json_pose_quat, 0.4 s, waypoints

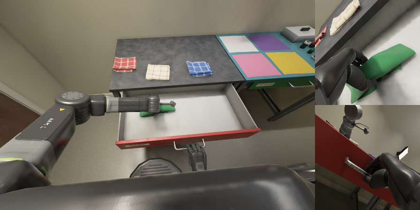R 210 -189 754, 77 -1 -64, 64 1 77, 0, tips 15 41 123, 22 53 126, 4 51 125, -12 57 120, -28 56 108. L 484 -33 752, 2 0 -100, -100 6 -2, 46, tips 17 -12 125, 20 -74 126, 4 -72 126, -12 -70 122, -28 -65 110. Base. Head -5 56. Camera 70 -8 1412, 54 -5 -84, -9 -100 0
{"right": {"position": [0.210, -0.189, 0.754], "rotation": [0.302, 0.639, 0.642, 0.296], "gripper": 0.000, "thumb": [0.015, 0.041, 0.123], "index": [0.022, 0.053, 0.126], "middle": [0.004, 0.051, 0.125], "ring": [-0.012, 0.057, 0.120], "little": [-0.028, 0.056, 0.108]}, "left": {"position": [0.484, -0.033, 0.752], "rotation": [0.007, -0.685, 0.728, -0.007], "gripper": 0.046, "thumb": [0.017, -0.012, 0.125], "index": [0.020, -0.074, 0.126], "middle": [0.004, -0.072, 0.126], "ring": [-0.012, -0.070, 0.122], "little": [-0.028, -0.065, 0.110]}, "base": [0.000, 0.000, 0.000], "head": [-0.087, 0.976]}

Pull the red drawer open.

{"right": {"position": [0.209, -0.189, 0.756], "rotation": [0.299, 0.640, 0.641, 0.300], "thumb": [0.019, 0.071, 0.107], "index": [0.019, 0.032, 0.115], "middle": [0.004, 0.047, 0.123], "ring": [-0.012, 0.053, 0.118], "little": [-0.027, 0.052, 0.108]}, "left": {"position": [0.505, -0.033, 0.735], "rotation": [0.005, -0.683, 0.730, -0.009], "gripper": 0.031, "thumb": [0.019, -0.058, 0.111], "index": [0.020, -0.048, 0.118], "middle": [0.004, -0.057, 0.121], "ring": [-0.012, -0.065, 0.120], "little": [-0.028, -0.064, 0.110]}, "head": [-0.085, 0.976]}
